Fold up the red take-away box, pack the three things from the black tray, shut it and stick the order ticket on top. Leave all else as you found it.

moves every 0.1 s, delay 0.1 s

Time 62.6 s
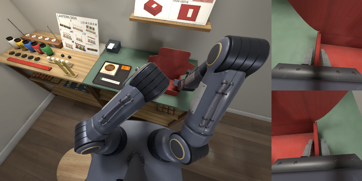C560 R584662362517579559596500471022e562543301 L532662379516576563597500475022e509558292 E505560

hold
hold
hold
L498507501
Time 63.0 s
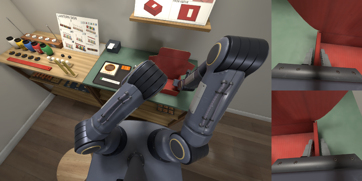C560 R584662362517579559596500471022e563543302 L532663378516578560597500475022e508558294 E505560

R499498499498500500500 L498498500502500500500
R498489495489500503500 L497488496491501503500
R496477489479500506500 L496477491479503506500
R495466485474500508500 L494464488473503507500
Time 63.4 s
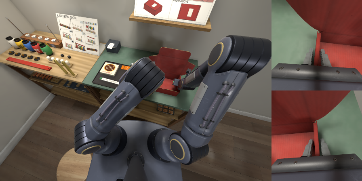C560 R584661361516583553596500471022e563541298 L531661377514583555597501475022e503554296 E505560

R495460485472500508500 L494458486472502508500
R486460490477499508514 L486458490477501505514
R463469502489498508500 L466468499487502498500
R444481513499498507500 L448480509495502493500
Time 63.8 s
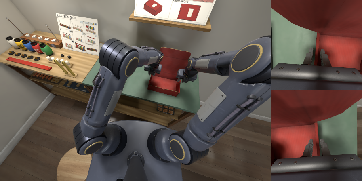C560 R581646356505598521596501472022e567535287 L528646372506598520596500472022e485548305 E505560

R437490517504498506500 L442489513499502491500
R437496518504498507500 L443495515500502491500
R438498518504498507500 L444498516500502491500
R438499519504498507500 L443500517500501491500
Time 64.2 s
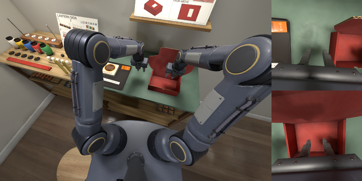C560 R557640362495597522596511475036e562535288 L506640377518597516594488469036e464542309 E505560

R438499518505498507500 L443501516500501492500
R437500518505498508500 L442502516500502492500
R437499519505498508500 L443502517499502491500
R440499518504499507500 L446502517499501492500
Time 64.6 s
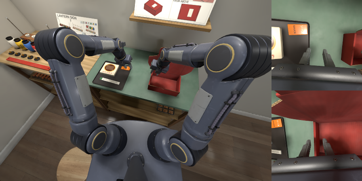C560 R530640371484595528595522479036e554537293 L482641384530594515591476467036e444544312 E505560

R439499518504498507500 L445502517500501494500
R439500518504498506500 L445504516
R440501518 L446507517500500499500
R440503518 L448510518
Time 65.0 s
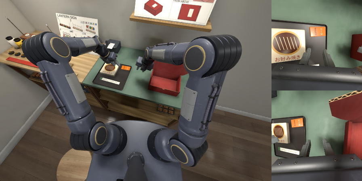C560 R505640379475591532593532482036e543541300 L459642392539591514588467465036e430550315 E505560

R440506519500500501500 L448514519
R441511520 L449519520
R443517521 L452523521
R445522522 L462520517
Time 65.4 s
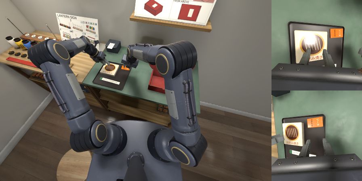C560 R479643387474591532593533482036e526552307 L437648400540591514588467466036e422561322 E505560

R448524522 L482510508
R460521516 L497501501
R480511508
R496502502
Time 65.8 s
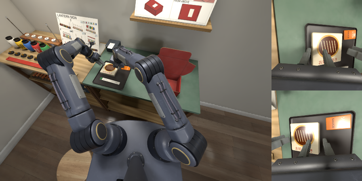C560 R457653395474591532593533482036e511571314 L427654405540591513588467466036e418569326 E505560

hold
hold
hold
hold
R503498499 L502498499
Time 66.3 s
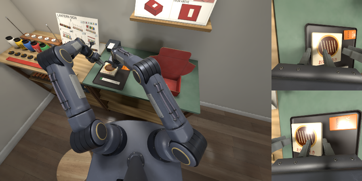C560 R456654396474591533593533483036e510573314 L427654405539591514588467466036e418569326 E505560

R504498499 L503498499
hold
hold
hold
R499508500 L502508498e503505504
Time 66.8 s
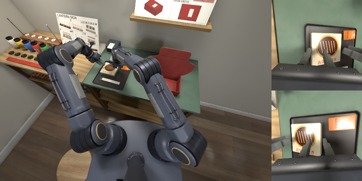C560 R456654396474591533593533483036e510572314 L427654405539591514588467466036e419569326 E505560

R497517501 L504516498
R497519501 L505518498
R497512501 L505512499
R494505501 L508506497
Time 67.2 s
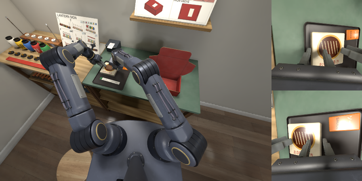C560 R455659397474591533593533482036e509576315 L428659404539591514588467466036e419570327 E505560

R491501501 L511501496
R493499500 L508498497
R495496500 L507496497
R495487500 L507488497
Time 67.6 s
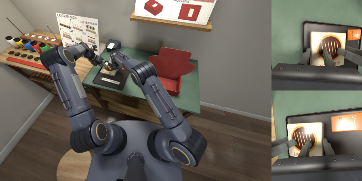C560 R454661398475591532593532482038e507579316 L430661404538591514589468466038e420570327 E505560

R496476500 L507477497
R496465499 L507467497
R496462499 L507463497
R496473499 L507475498
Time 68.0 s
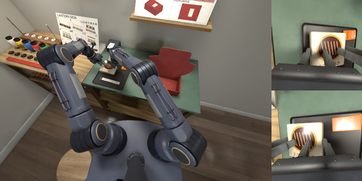C560 R453653398475591532593532482038e508576315 L430653404538591515589469466038e421566325 E505560

L507489498
hold
hold
hold
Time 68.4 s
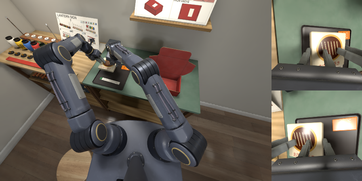C560 R453647398475591532593531482038e509574314 L430647404538592515589469466038e421563323 E505560

R513490488 L524492486
R530484477 L542486475
R540480470 L552481469
R540482471 L552484470
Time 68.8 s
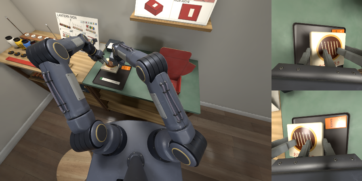C560 R463644392475591532593532482038e513564311 L439644398538591515589469466038e423557319 E505560

R540486474 L552488473499502498500
R542489477 L553490476
R545492479 L557493477
R545494481501500501500 L557495479
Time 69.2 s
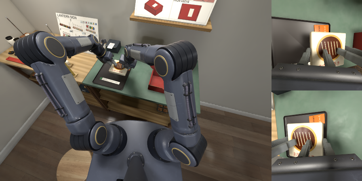C560 R482639382475591533593532482038e527548303 L458639388538592514589469466038e429547312 E505560

R547496482 L558497480
R547497483 L559498481
R548498484500500502500 L559499482
R547498484 L558499482500502498500
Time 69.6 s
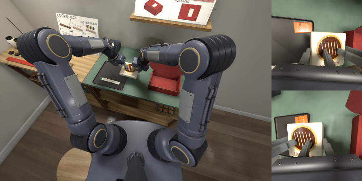C560 R503639375476591533593531481038e541540297 L479639382538592514589469466038e436543309 E505560

R547498484 L558499481
R547497484 L558498481
R547497485e532494485 L558498482499501498500e530499501
R547498484 L558499481
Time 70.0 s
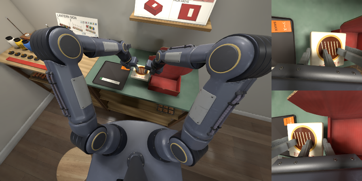C560 R524639369476591533593532481038e556536292 L501639375538591514588469465038e446542309 E505560

R546499484 L558499481
R547499484 L558498481
R547498485 L558498482
R545499486 L557499483
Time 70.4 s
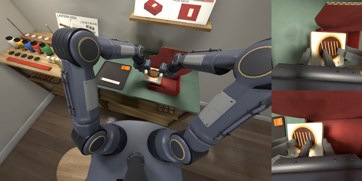C560 R546639362475591533593532481038e568535285 L522639369538592514588469465038e459542308 E505560

R546500488501500501500 L557501485
R544503490 L555503486
R525513494 L536512490
R505524498 L516523495
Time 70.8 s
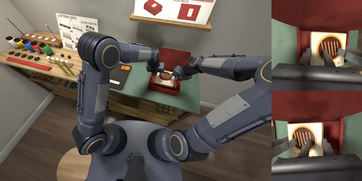C560 R566641358476591533593532480038e577535279 L543641364538592514588469465038e473545308 E505560

R494531501 L505531497
R493533501 L504533497
R495530502 L506529499
R495525504 L506524501
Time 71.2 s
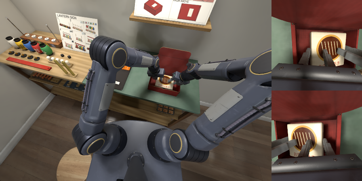C560 R567654358476591533593532480038e581540286 L544654364538592514588469465038e478550312 E505560

R495516505 L506515502
R495508505 L506508502
R494502503 L506503500
R495500501 L504500498
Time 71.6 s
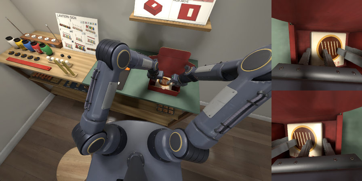C560 R568661359476591533593532480038e583544293 L544661366538592514588469465038e480555316 E505560

R499499499 L500499499
R503495497 L495495500
R504481496 L494481499
R502467494 L492466497
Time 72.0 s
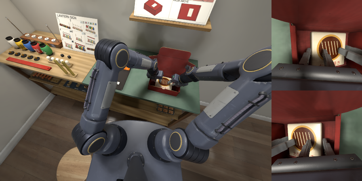C560 R569660359475591533593533481036e584544292 L543660366539591513588468464036e479555317 E505560

R501463489 L486457491
R503467484 L475459488500501500500
R506468484500497499500 L462471491501508502500
R509468487500493498488 L450485497502516505500
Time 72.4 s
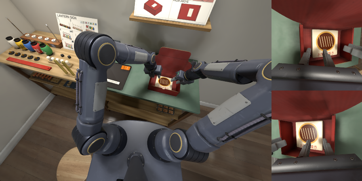C560 R571645354475591533593533481036e582537281 L536643363539591513587468462036e470545310 E505560

R512469490499483496500 L445496501503524507500
R514469491499473493500 L444501502504528508500e469499504
R516469493500469491500 L444504502504530509500
R518469494500468491500 L444504502504531509500
